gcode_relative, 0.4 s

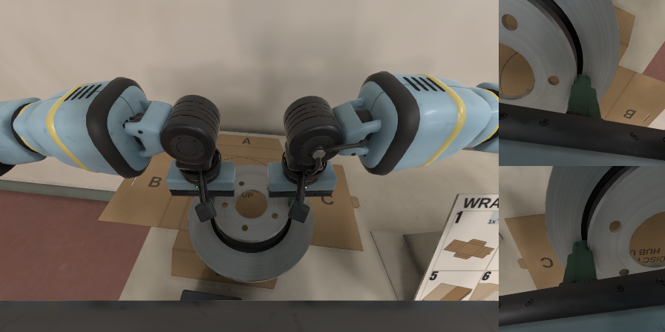R 390 -93 152, -2 -5 -100, 1 100 -5, 0. L 391 89 153, -1 5 -100, -1 100 5, 0. Base. Head 0 50. Camera 184 3 537, 64 0 -77, 0 -100 0

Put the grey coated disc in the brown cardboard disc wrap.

T2 G91 G1 X0.0 Y0.0 Z0.0 A0.0 B0.0 C0.0 S0.1
M100 (base) -6.2 -5.2 -0.1
